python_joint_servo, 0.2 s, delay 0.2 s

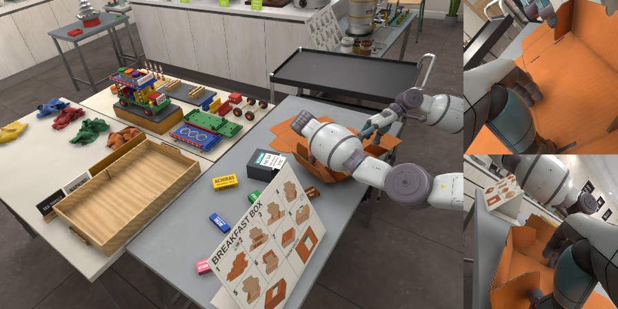R joints 59 28 -27 93 84 -58 -47, 772 -46 81, 20 47 -86, 32 80 50, 40, tips 21 17 143, 22 99 147, 8 54 93. L joints 92 11 -49 38 84 -82 -88, 914 49 23, 10 -3 -99, 21 98 -1, 76, tips 21 -8 153, 29 -106 154, 6 -104 155. Torso joints 439. Base. Camera 383 1022 959, 58 -50 -64, -72 -69 -11
right.servo_j([1.027, 0.492, -0.474, 1.631, 1.474, -1.008, -0.818])
right.gripper.move(0.040)
right.move_thumb(0.021, 0.017, 0.143)
right.move_index(0.022, 0.099, 0.147)
right.move_middle(0.008, 0.054, 0.093)
left.servo_j([1.609, 0.189, -0.847, 0.664, 1.470, -1.435, -1.543])
left.gripper.move(0.076)
left.move_thumb(0.021, -0.008, 0.153)
left.move_index(0.029, -0.106, 0.154)
left.move_middle(0.006, -0.104, 0.155)
torso.move(0.439)
base.move(0.000, 0.000, 0.000)

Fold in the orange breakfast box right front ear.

right.servo_j([1.047, 0.451, -0.507, 1.592, 1.553, -1.085, -0.924])
right.gripper.move(0.038)
right.move_thumb(0.022, 0.018, 0.144)
right.move_index(0.022, 0.099, 0.146)
right.move_middle(0.008, 0.054, 0.094)
left.servo_j([1.606, 0.170, -0.849, 0.610, 1.468, -1.420, -1.582])
left.gripper.move(0.061)
left.move_thumb(0.021, -0.013, 0.153)
left.move_index(0.029, -0.104, 0.155)
left.move_middle(0.006, -0.105, 0.155)
torso.move(0.438)
